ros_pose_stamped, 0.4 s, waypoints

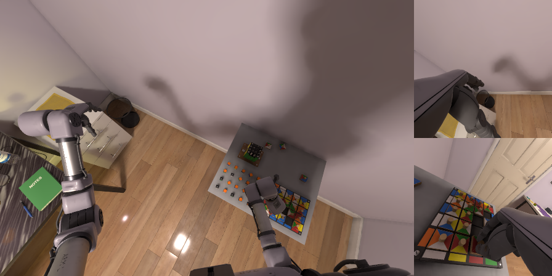R 152 -348 39, 0 -3 -100, -83 -56 1, 4, tips 15 36 125, 21 55 125, 5 55 125, -12 43 56, -28 40 51. L 593 424 338, 0 0 -100, -100 0 0, 96, tips 15 12 123, 26 -105 124, 5 -106 125, -16 -106 122, -40 -102 103. Base. Camera 215 -8 946, 36 -5 -93, -14 -99 0
right_pose: {position: {x: 0.1523, y: -0.3483, z: 0.0395}, orientation: {x: 0.884, y: -0.468, z: 0.007, w: 0.010}}
right_gripper: {position: 0.0041}
right_thumb: {thumb_x: 0.0145, thumb_y: 0.0359, thumb_z: 0.1245}
right_index: {index_x: 0.0211, index_y: 0.0551, index_z: 0.1253}
right_middle: {middle_x: 0.0050, middle_y: 0.0548, middle_z: 0.1250}
right_ring: {ring_x: -0.0118, ring_y: 0.0426, ring_z: 0.0556}
right_little: {little_x: -0.0278, little_y: 0.0404, little_z: 0.0507}
left_pose: {position: {x: 0.5925, y: 0.4244, z: 0.3377}, orientation: {x: -0.707, y: 0.707, z: 0.000, w: 0.000}}
left_gripper: {position: 0.0960}
left_thumb: {thumb_x: 0.0150, thumb_y: 0.0120, thumb_z: 0.1231}
left_index: {index_x: 0.0259, index_y: -0.1054, index_z: 0.1244}
left_middle: {middle_x: 0.0050, middle_y: -0.1062, middle_z: 0.1253}
left_ring: {ring_x: -0.0161, ring_y: -0.1064, ring_z: 0.1217}
left_little: {little_x: -0.0397, little_y: -0.1020, little_z: 0.1032}
base: {forward: 0.0000, left: 0.0000, turn_left: 0.000}

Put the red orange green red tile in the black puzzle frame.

right_pose: {position: {x: 0.1526, y: -0.3468, z: 0.0290}, orientation: {x: 0.887, y: -0.462, z: 0.007, w: 0.010}}
right_gripper: {position: 0.0000}
right_thumb: {thumb_x: 0.0155, thumb_y: 0.0453, thumb_z: 0.1212}
right_index: {index_x: 0.0211, index_y: 0.0501, index_z: 0.1237}
right_middle: {middle_x: 0.0050, middle_y: 0.0515, middle_z: 0.1235}
right_ring: {ring_x: -0.0115, ring_y: 0.0419, ring_z: 0.0561}
right_little: {little_x: -0.0274, little_y: 0.0397, little_z: 0.0512}
left_pose: {position: {x: 0.5926, y: 0.4245, z: 0.3375}, orientation: {x: -0.707, y: 0.707, z: 0.000, w: 0.000}}
